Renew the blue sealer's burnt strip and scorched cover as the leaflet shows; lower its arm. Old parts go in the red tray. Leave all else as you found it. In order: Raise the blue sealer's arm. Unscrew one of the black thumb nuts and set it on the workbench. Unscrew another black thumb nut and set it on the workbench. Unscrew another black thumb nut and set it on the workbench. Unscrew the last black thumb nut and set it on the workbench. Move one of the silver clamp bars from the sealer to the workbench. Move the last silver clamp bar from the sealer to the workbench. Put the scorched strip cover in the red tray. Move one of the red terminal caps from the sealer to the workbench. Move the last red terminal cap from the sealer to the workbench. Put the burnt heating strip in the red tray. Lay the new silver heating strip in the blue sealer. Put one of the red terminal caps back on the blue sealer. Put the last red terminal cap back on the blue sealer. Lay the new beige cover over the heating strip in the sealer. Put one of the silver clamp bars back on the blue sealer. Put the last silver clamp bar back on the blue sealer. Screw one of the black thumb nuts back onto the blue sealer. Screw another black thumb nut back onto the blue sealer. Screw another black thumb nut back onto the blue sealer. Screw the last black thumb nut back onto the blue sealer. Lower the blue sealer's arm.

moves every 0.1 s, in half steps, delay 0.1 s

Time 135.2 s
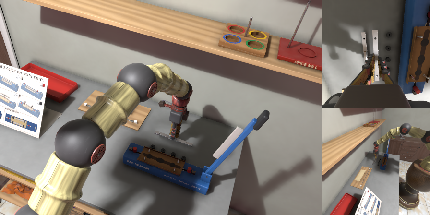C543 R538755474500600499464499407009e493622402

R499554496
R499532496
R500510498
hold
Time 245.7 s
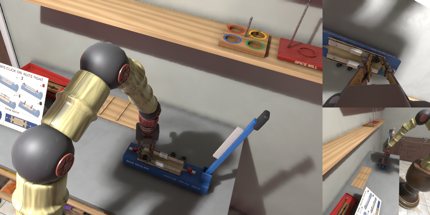C543 R505745438500600500400500496027e475593381

hold
hold
R501498498502450500500
R501498498502402500500
R501496498500374500500
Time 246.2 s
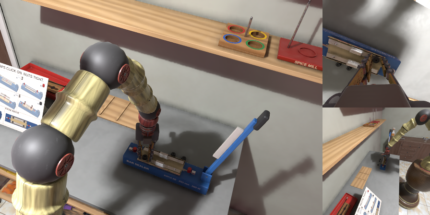C543 R505746438500600500401500486027e475593381

R500496498500372500500
R500496498500370500500
R499498496500370500500
R501496498500372500500
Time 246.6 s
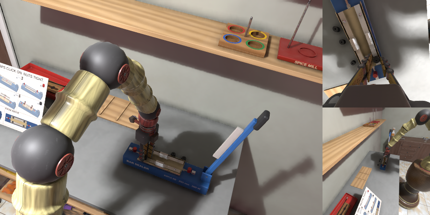C543 R504746438500600500448500415027e475593381

R501498498500372500500
R501496498500372500500
R501498498500370500500
R500496498500370500500
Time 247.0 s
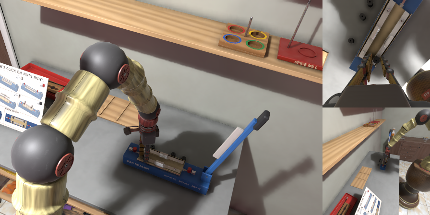C543 R505746438500600500534500406027e475593381

R500498498500372500500
R500496498500372500500
R501496498500372500500
R501496498500372500500
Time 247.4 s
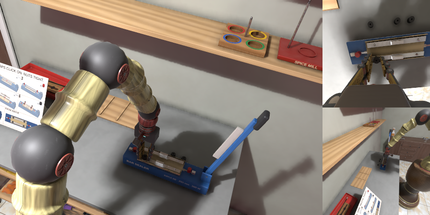C543 R504746438500600500594500467027e475593381

R501498498500372500500
R501498498500370500500
R501498498500370500500
R500496498500372500500
